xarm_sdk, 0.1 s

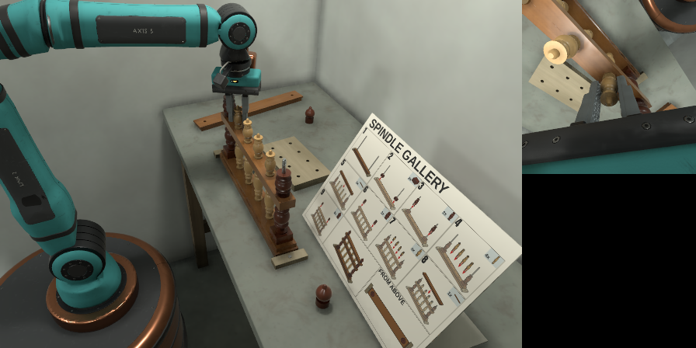R 528 44 192, 0 0 -100, -95 33 0, 24. Camera 413 -864 718, 15 78 -61, 98 -19 0
arm.set_servo_cartesian([528.3, 43.5, 192.0, 179.9, -0.1, -109.1])
arm.set_gripper_position(183)

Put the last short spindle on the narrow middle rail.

arm.set_servo_cartesian([528.1, 42.8, 191.0, 179.9, 0.0, -109.1])
arm.set_gripper_position(322)
